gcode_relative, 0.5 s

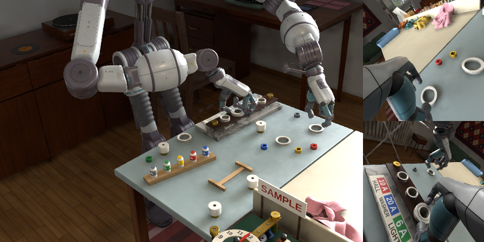R 540 -44 828, 0 0 -100, 87 50 0, 30, tips 24 23 136, 24 92 136, 9 56 79. L 789 121 817, 0 -1 -100, -94 35 0, 35, tips 23 -20 140, 23 -96 142, 9 -55 93. Base. Camera 1504 -1176 1673, -65 57 -51, 68 73 -6

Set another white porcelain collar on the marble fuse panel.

T1 G91 G1 X0.0 Y0.0 Z0.0 A0.0 B0.0 C0.0 S15.4
T2 G91 G1 X1.8 Y-2.3 Z-18.0 A0.0 B0.0 C0.5 S35.2
